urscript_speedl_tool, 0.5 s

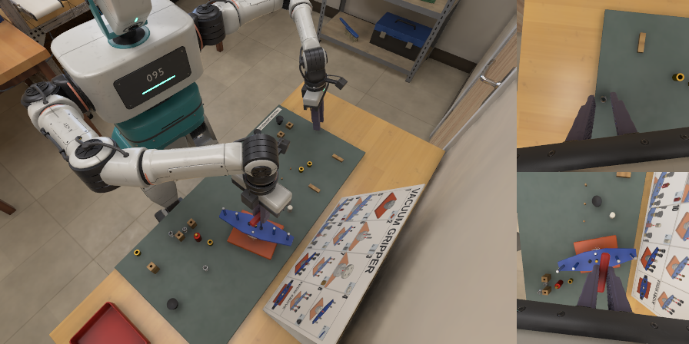R -4 680 286, 0 100 0, 75 0 -66, 15. L 204 813 695, 19 98 -8, -39 0 -92, 30. Base. Camera 863, -1 86 52, 100 2 0

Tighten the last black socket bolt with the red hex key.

speedl(in_tool([-0.001, -0.001, 0.001, 0.01, 0.00, 2.04]), a=5) # right
rq_move(255) # right
speedl(in_tool([0.000, 0.000, 0.000, 0.00, 0.00, 0.00]), a=5) # left
rq_move(196) # left
set_base([0.000, 0.000, 0.000])
